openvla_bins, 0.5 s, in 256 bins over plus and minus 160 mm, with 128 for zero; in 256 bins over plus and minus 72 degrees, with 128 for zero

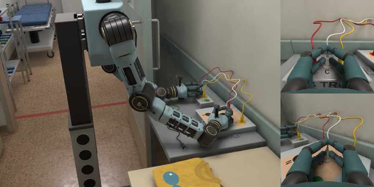R 388 83 1386, 54 -39 75, 84 14 -53, 0, tips 19 -3 130, 19 7 131, -19 11 131, -19 -11 130. L 320 -28 1631, 98 -15 17, 21 40 -89, 0, tips 19 6 131, 19 -5 131, -19 -11 131, -19 12 131. Base. Camera 750, -5 -90 -42

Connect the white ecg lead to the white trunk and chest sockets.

127 126 127 128 128 128 0 128 124 131 128 131 133 128 131 132 128 125 132 128 126 127 128 128 128 0 128 132 131 128 125 132 128 125 132 128 132 131 128 128 128
